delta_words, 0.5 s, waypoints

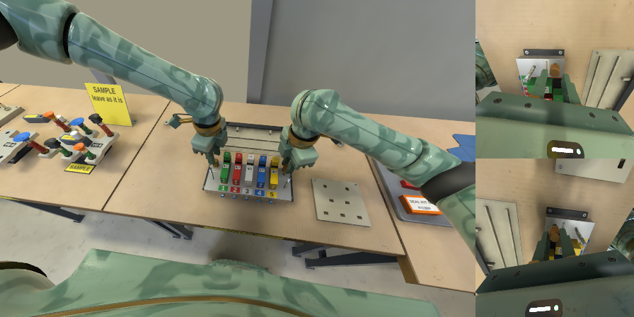R 154 413 263, 0 100 0, 21 0 -98, 21. L -75 405 294, 0 100 0, 35 1 94, 28. Base. Camera 496, 0 82 58, 100 0 0

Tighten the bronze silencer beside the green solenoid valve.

R right 1 down 11 tipaway 0 close 21 L left 1 down 19 tipaway 0 B500501500
